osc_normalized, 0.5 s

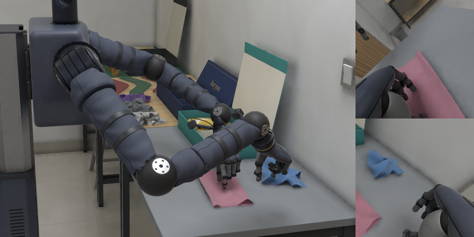R 583 -249 928, -6 24 -97, 96 26 0, 22, tips 15 21 124, 15 73 125, 6 43 74, -10 40 66, -21 39 60. L 524 -43 822, 0 -2 -100, 8 100 -2, 27, tips 15 -18 124, 15 -77 125, 7 -44 75, -10 -41 65, -22 -40 59. Base. Camera -38 -1567 1556, 25 92 -31, 97 -25 2

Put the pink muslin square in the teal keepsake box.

[0.000, 0.000, 0.000, 0.000, 0.000, 0.000, 0.54, 0.000, 0.000, 0.000, 0.000, 0.000, 0.000, 0.000, 0.000, 0.000, 0.000, 0.000, 0.000, 0.000, 0.000, 0.000, 0.005, -0.003, -0.050, 0.000, 0.000, 0.000, 0.43, 0.000, 0.000, 0.000, 0.000, 0.000, 0.000, 0.000, 0.000, 0.000, 0.000, 0.000, 0.000, 0.000, 0.000, 0.000, 0.000, 0.000, 0.000]
